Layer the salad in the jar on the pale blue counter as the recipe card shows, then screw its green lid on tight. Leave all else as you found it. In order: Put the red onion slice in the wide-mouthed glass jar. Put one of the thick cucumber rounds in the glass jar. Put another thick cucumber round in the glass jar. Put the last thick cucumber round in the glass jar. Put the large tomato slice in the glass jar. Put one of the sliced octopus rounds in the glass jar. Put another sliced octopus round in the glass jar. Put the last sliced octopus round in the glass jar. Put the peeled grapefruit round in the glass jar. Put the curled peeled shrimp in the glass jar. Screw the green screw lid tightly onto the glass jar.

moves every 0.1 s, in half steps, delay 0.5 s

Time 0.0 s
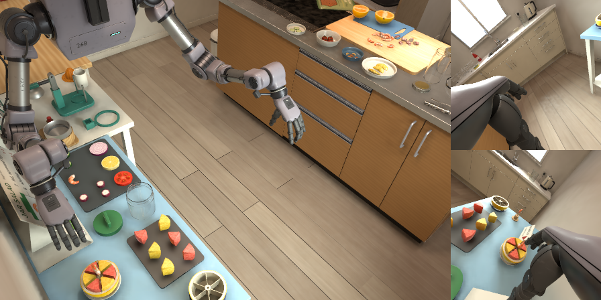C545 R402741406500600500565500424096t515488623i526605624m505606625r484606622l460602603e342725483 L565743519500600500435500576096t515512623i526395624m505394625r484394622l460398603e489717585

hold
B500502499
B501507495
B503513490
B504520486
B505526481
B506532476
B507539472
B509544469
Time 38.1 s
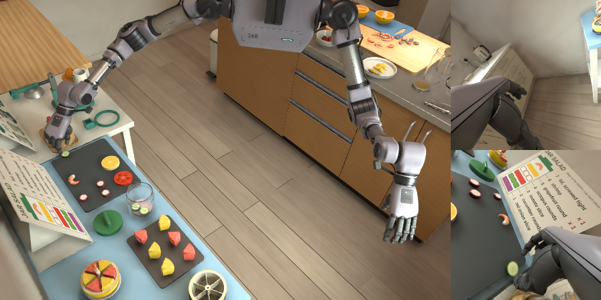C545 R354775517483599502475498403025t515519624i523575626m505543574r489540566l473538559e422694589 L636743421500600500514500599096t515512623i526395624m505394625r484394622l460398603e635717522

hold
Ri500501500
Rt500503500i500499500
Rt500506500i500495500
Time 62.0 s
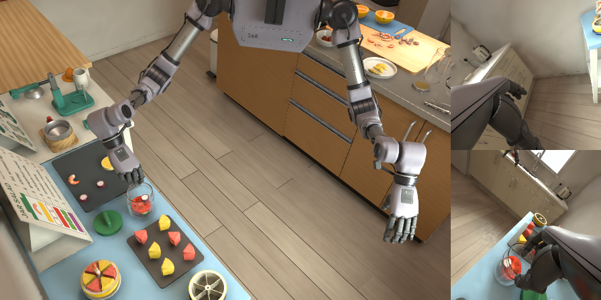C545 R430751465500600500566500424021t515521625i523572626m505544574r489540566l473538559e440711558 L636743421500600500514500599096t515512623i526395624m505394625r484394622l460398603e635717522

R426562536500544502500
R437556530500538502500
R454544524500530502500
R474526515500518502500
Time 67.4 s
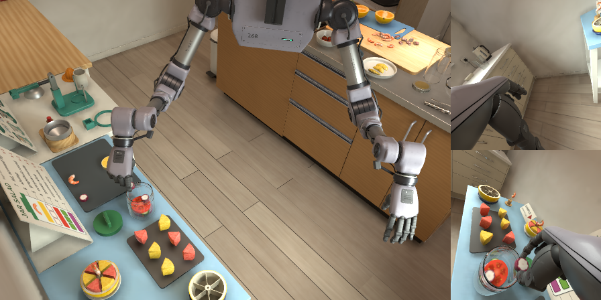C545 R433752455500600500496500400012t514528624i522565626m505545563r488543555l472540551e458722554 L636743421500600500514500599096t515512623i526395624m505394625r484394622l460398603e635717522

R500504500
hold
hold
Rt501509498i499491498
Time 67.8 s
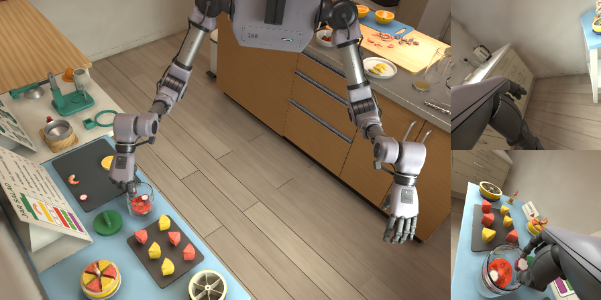C545 R434757454500600500496500400012t514528624i522565626m505545563r488543555l472540551e461723554 L636743421500600500514500599096t515512623i526395624m505394625r484394622l460398603e635717522

Rt501503499i500497499
Rt500499500i500501500
hold
Rt500499500
Ri500501500
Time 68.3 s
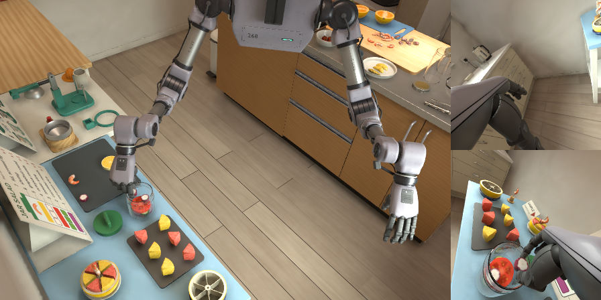C545 R434759454500600500495500400012t515528624i522565625m505545563r488543555l472540551e461723554 L636743421500600500514500599096t515512623i526395624m505394625r484394622l460398603e635717522

Rt500497500i500503500
Rt500496500i500504500
Rm500500501
Rt500498500m500499505r500498504l500499504
R500496500m500498507r500497506
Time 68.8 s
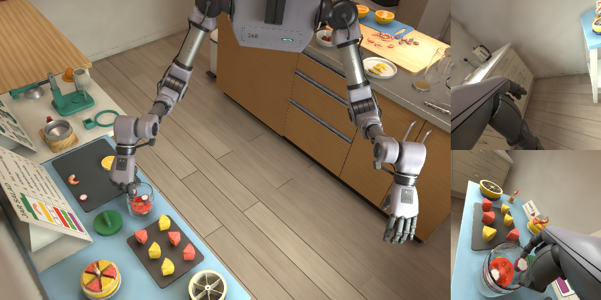C545 R434759454500600500495500400015t515525624i522567626m505545563r488543555l472540551e461723554 L636743421500600500514500599096t515512623i526395624m505394625r484394622l460398603e635717522

R500476502500502500500m500499506r500498506l500499504
R492458503500504500500m500500504r500499504l500499503
R462462509500520500500m500500503r500500504l500499503
R433478519500538500500m500500503l500499503
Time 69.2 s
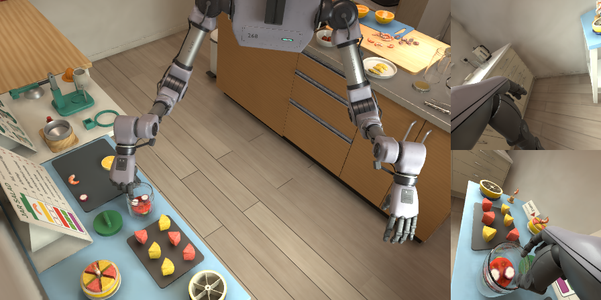C545 R434759454500600500495500400020t515522624i523570626m505545563r488543556l472540551e461723554 L636743421500600500514500599096t515512623i526395624m505394625r484394622l460398603e635717522

R416492527500548500500m500500503r500500503l500499503
R412506526500552500500
R416520523500552500500
R420532521500552500500
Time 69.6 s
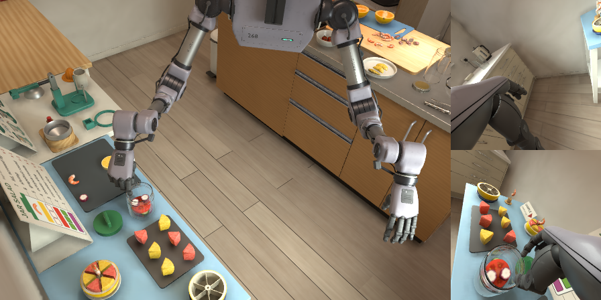C545 R433753455500600500492499400020t515522624i523571626m505543570r489541562l473538556e459722554 L636743421500600500514500599096t515512623i526395624m505394625r484394622l460398603e635717522

R424546522500552500500
R429556520500550502500
R431562519500552502500
R437560517500550502500
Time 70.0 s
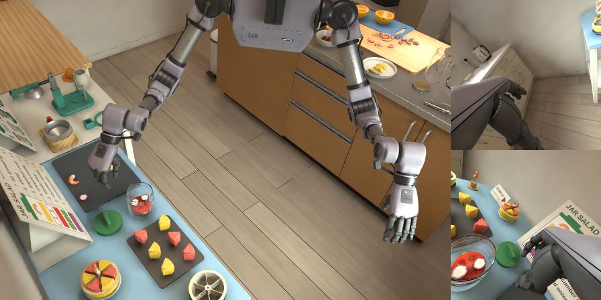C545 R412753461500600500452500412020t515522624i523571626m505543574r489540566l473537559e452719558 L636743421500600500514500599096t515512623i526395624m505394625r484394622l460398603e635717522

R447550515500540502500
R462538511500530502500
R483520504502516502500
R496508501
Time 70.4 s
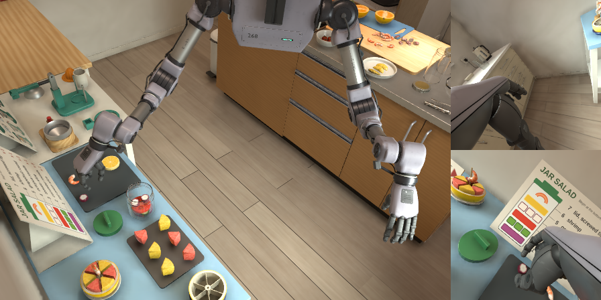C545 R398763465501600500425500433020t515522624i523571626m505543574r489541566l473537559e451719556 L636743421500600500514500599096t515512623i526395624m505394625r484394622l460398603e635717522

hold
R500500500500500500500
R500502498t500498500i500502500
R496516487i500503500
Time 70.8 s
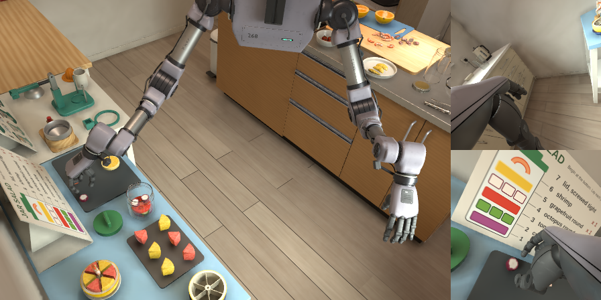C545 R387772468500600500410500456020t515522624i523571626m505543574r489541566l473537559e452717549 L636743421500600500514500599096t515512623i526395624m505394625r484394622l460398603e635717522

R493532479t500498500
R497538481
R499536492
R500522500
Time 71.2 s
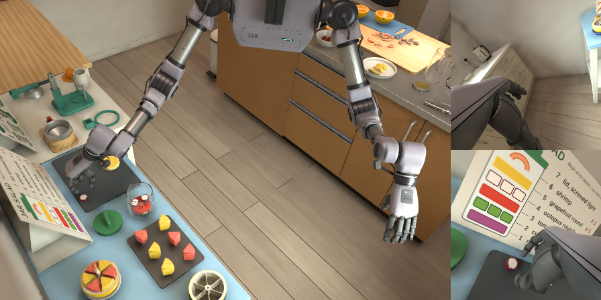C545 R387773468500600500410500457021t515521624i523571626m505543574r489541566l473537559e453716548 L636743421500600500514500599096t515512623i526395624m505394625r484394622l460398603e635717522

hold
hold
hold
Rt500503500i499496500
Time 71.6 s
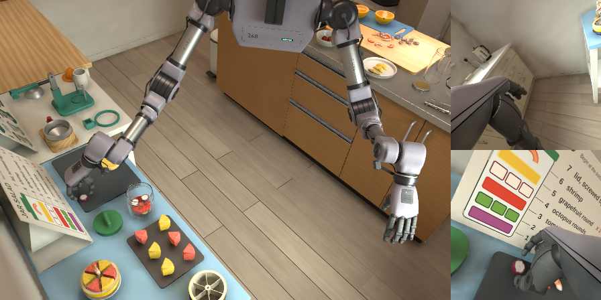C545 R386779464500600500410501457024t515520624i523573626m505543574r489541566l473537559e454714541 L636743421500600500514500599096t515512623i526395624m505394625r484394622l460398603e635717522

Rt500505500i499495500
Ri499495500
Rt500504500i499495500
Rt500503500i499495500
Rt500503500i499495500
Rt501500500i500498499
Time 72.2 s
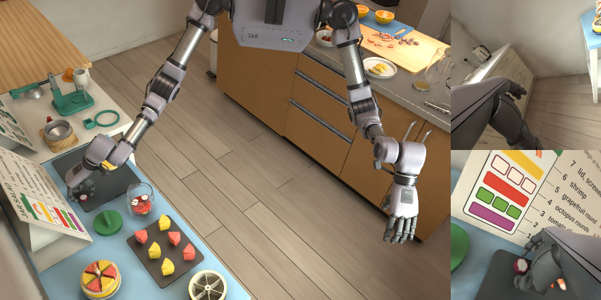C545 R386781465500600500410500457023t515520624i523573626m505543574r489541566l473537559e455713540 L636743421500600500514500599096t515512623i526395624m505394625r484394622l460398603e635717522

Rt501505499i500494498m500500499r500500499l500500499
Rt501510498i499491497m500500497r500500497l500500497
Rt501512497i499490497
R500486498i499489497m500500497r500500497
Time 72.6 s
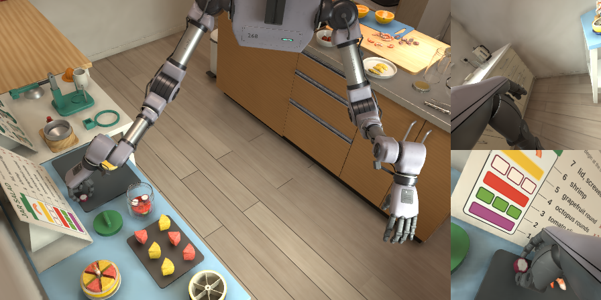C545 R386781465500600500410500457015t515525624i522566626m505543574r489541566l473537559e455713540 L636743421500600500514500599096t515512623i526395624m505394625r484394622l460398603e635717522

R502462498m500500497r500500497l500500498
R517442496m500500497l500500498
R544430492500502500500m500500497r500500497l500500498
R568430487m500500497r500501497l500500498
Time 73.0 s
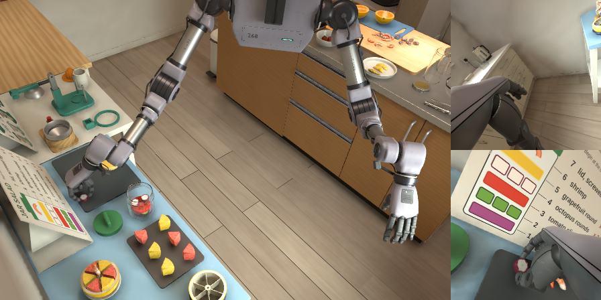C545 R386781465500600500410500457013t515526624i522564625m505544572r489541564l473537558e455713540 L636743421500600500514500599096t515512623i526395624m505394625r484394622l460398603e635717522

R585432484500502498500
R589438482500504498500m500500497r500501497l500501498
R592440480
R596450479502502500500
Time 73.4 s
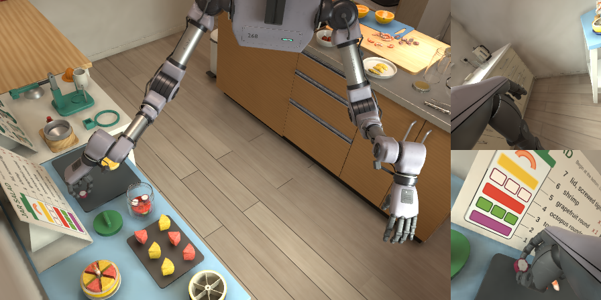C545 R388773464500600500410500457012t514527624i522564625m505544569r489541561l473537555e454715543 L636743421500600500514500599096t515512623i526395624m505394625r484394622l460398603e635717522

R602464478502504500500m500501498r500501499l500501499
R606480476
R610494477500502498500
R596502481500502498500
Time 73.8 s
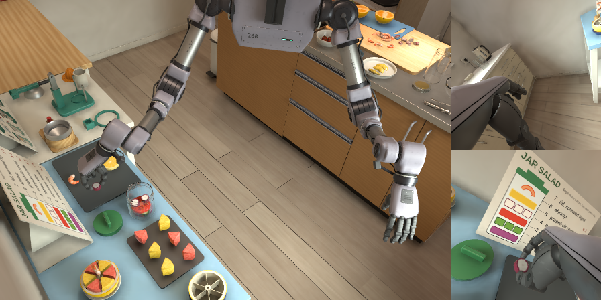C545 R405759461500600499409500459012t514527624i522564625m505544565r488542558l473538553e461720546 L636743421500600500514500599096t515512623i526395624m505394625r484394622l460398603e635717522

R573504486l500501499
R544502490500502500500
R517500496
hold
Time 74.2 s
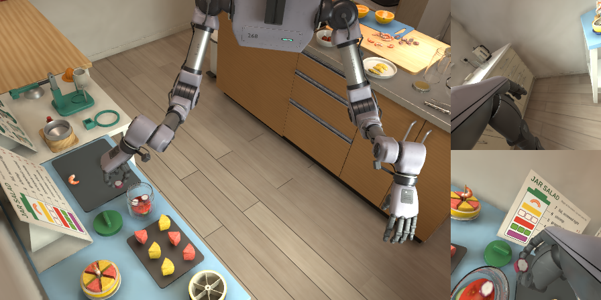C545 R426750456499600500408499461012t514527624i522564625m505544563r488543556l473539552e476723541 L636743421500600500514500599096t515512623i526395624m505394625r484394622l460398603e635717522

R500500500
hold
hold
R499512494
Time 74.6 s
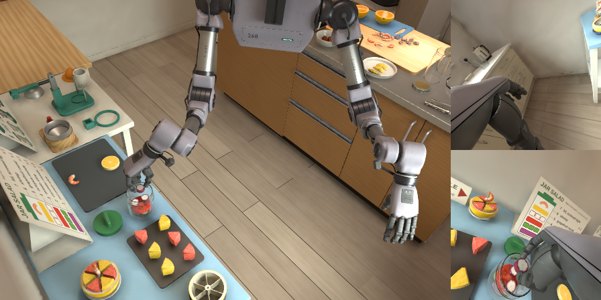C545 R443751453500600500407500462012t514527624i522564625m505545563r488543556l472540551e489724538 L636743421500600500514500599096t515512623i526395624m505394625r484394622l460398603e635717522

R497522490
R497526490
R499524494
R500524498
R500520500
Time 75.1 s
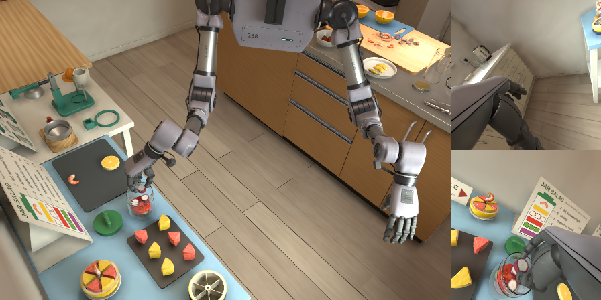C545 R443751453500600500407500462012t514527624i522564625m505545563r488543556l472540551e489724538 L636743421500600500514500599096t515512623i526395624m505394625r484394622l460398603e635717522

hold
R500502500
hold
hold
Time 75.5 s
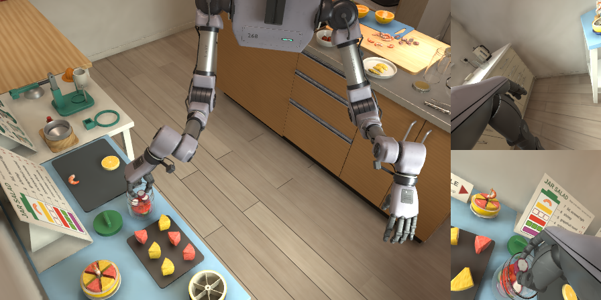C545 R443757451500600500407500463012t514527624i522564625m505545563r488543556l472540551e489723538 L636743421500600500514500599096t515512623i526395624m505394625r484394622l460398603e635717522

Rt502505499i500495499
Rt500501500i500499500
Rt500499500i500501500
hold
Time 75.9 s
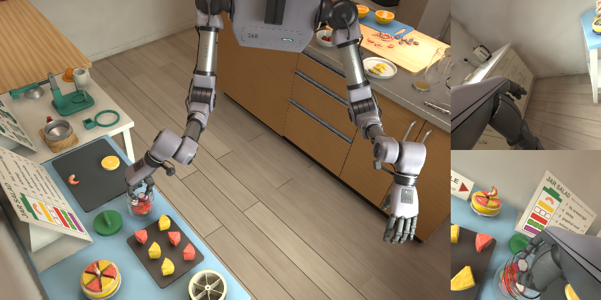C545 R443759451500600500407500463012t514527624i522564625m505545563r488543556l472540551e489724538 L636743421500600500514500599096t515512623i526395624m505394625r484394622l460398603e635717522

Rt500499500i500501500
Rt500499500
Rt500497500i500503500
hold
Ri500503500m500500502r500499502l500499501
Rt501499500i500502500m500499506r500499505l500499504
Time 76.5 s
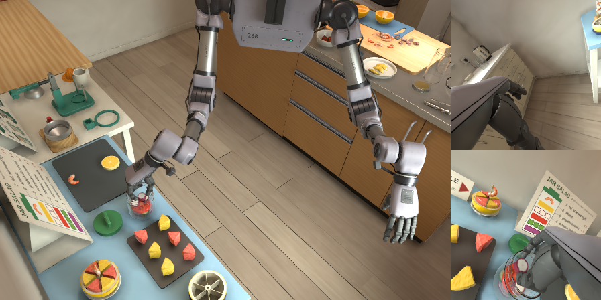C545 R443759451500600500407500463015t514525624i522566626m505545563r488543556l472540551e489724538 L636743421500600500514500599096t515512623i526395624m505394625r484394622l460398603e635717522

R500492500i500502500r500497506
R500478500m500500506r500498506l500499505
R500476500m500500506r500499505l500499504
R500488500m500500505r500500504l500499504
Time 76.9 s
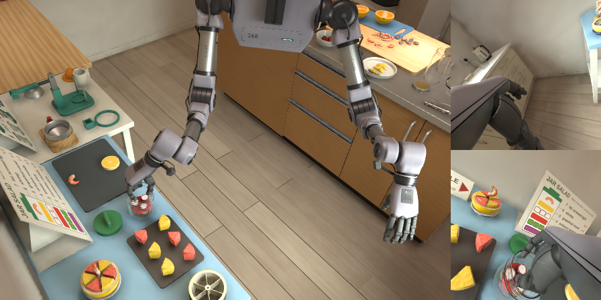C545 R443759451500600500407500463019t514523624i522569626m505545563r488543556l472540551e489724538 L636743421500600500514500599096t515512623i526395624m505394625r484394622l460398603e635717522

hold
hold
Rm500500501l500500501
R497490506t500496501i500504500
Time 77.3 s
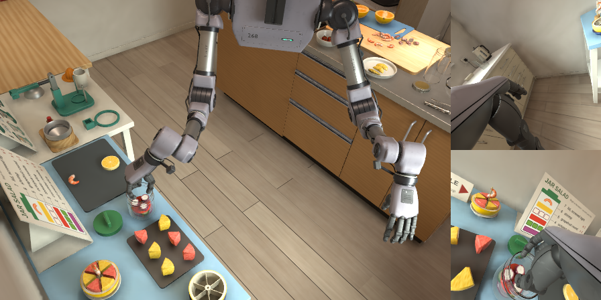C545 R443755451500600499407500462020t515522624i523571626m505544571r489540563l473538557e489723538 L636743421500600500514500599096t515512623i526395624m505394625r484394622l460398603e635717522

R490474515t500493501i501507500
R475474535t500490500i501510500
R457488563t500489500i501511500
R444504583t500488500i501511500
R441510587t500488500i501511500
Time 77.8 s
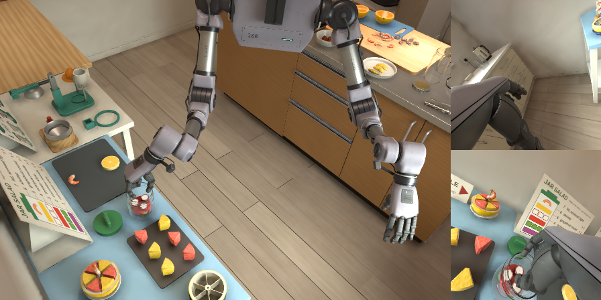C545 R443755451500600500407500462020t515522624i523571626m505544574r489540566l473538559e489723538 L636743421500600500514500599096t515512623i526395624m505394625r484394622l460398603e635717522

R442516585502502500500t500491500i501508500
R442526583
R444534583
R447540579
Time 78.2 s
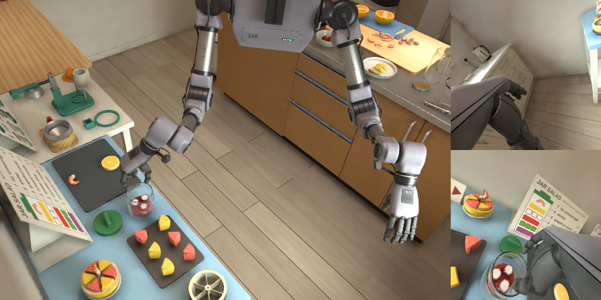C545 R438751459500600499407500463035t515512624i524581626m505544574r489540566l473538560e484726544 L636743421500600500514500599096t515512623i526395624m505394625r484394622l460398603e635717522

R447542579500502500500
R447542577
R447542575
R447544577
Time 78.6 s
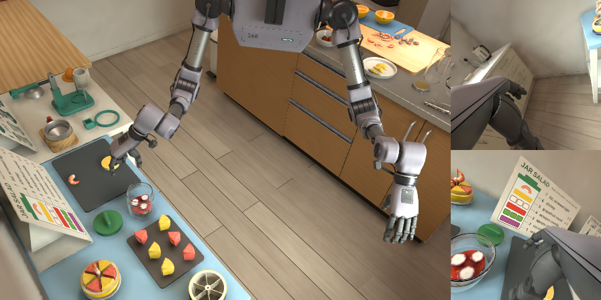C545 R425755478500600500407500463053t515500625i525592626m505544574r489540566l473538560e470729563 L636743421500600500514500599096t515512623i526395624m505394625r484394622l460398603e635717522

R454538570500502498500
R464528554
R477516531
hold
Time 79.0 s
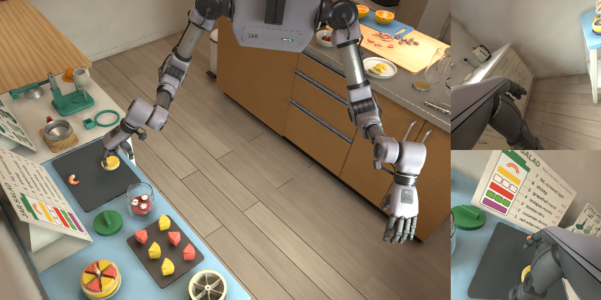C545 R413764495500600500407500464053t515500625i525593626m505544574r489540566l473538560e456725584 L636743421500600500514500599096t515512623i526395624m505394625r484394622l460398603e635717522

hold
R500500500
hold
R497510494
